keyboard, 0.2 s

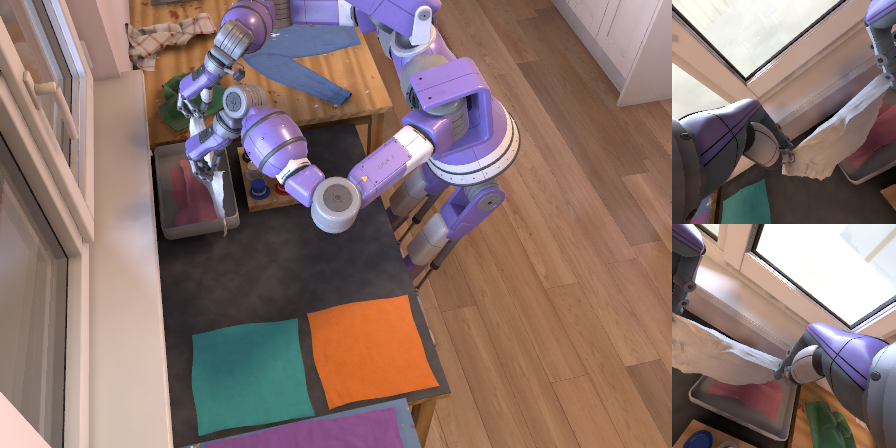R -333 1118 1235, 0 100 -1, -98 0 -21, 0, tips 11 53 121, 20 43 123, 3 65 124, -13 52 122. L -295 1119 1058, 1 100 0, 98 -1 21, 0, tips 16 -36 125, 21 -49 125, 4 -45 124, -12 -47 122. Base. Camera 1392, 0 78 63, 100 1 0

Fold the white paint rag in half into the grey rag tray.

R> a7 f3 w26 L> a8 f3 w26
